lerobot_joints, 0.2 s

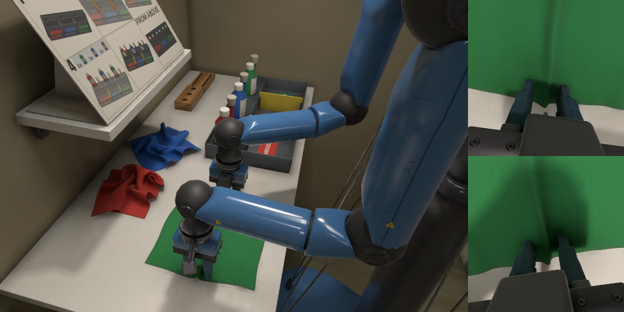R joints -30 -2 93 0 -91 -58, 377 -41 14, 0 0 -100, 100 -3 0, 32. L joints -4 -8 99 0 -91 -87, 383 194 14, 0 0 -100, -100 2 0, 33. Torso joints 767. Base. Camera 213 625 704, 17 -77 -62, -97 -24 3
{"right_j1.pos": -30.5, "right_j2.pos": -1.6, "right_j3.pos": 92.8, "right_j4.pos": -0.1, "right_j5.pos": -91.3, "right_j6.pos": -57.9, "right_grip.pos": 34, "left_j1.pos": -4.2, "left_j2.pos": -7.9, "left_j3.pos": 99.2, "left_j4.pos": -0.1, "left_j5.pos": -91.5, "left_j6.pos": -87.2, "left_grip.pos": 35, "t1.pos": 767.2, "forward.pos": 0.0, "left.pos": 0.0, "turn_left.pos": 0.0}

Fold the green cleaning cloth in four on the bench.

{"right_j1.pos": -30.1, "right_j2.pos": -1.5, "right_j3.pos": 92.2, "right_j4.pos": 0.3, "right_j5.pos": -91.0, "right_j6.pos": -58.2, "right_grip.pos": 30, "left_j1.pos": -4.1, "left_j2.pos": -7.9, "left_j3.pos": 98.9, "left_j4.pos": -0.1, "left_j5.pos": -91.2, "left_j6.pos": -87.2, "left_grip.pos": 31, "t1.pos": 766.7, "forward.pos": 0.0, "left.pos": 0.1, "turn_left.pos": 0.0}
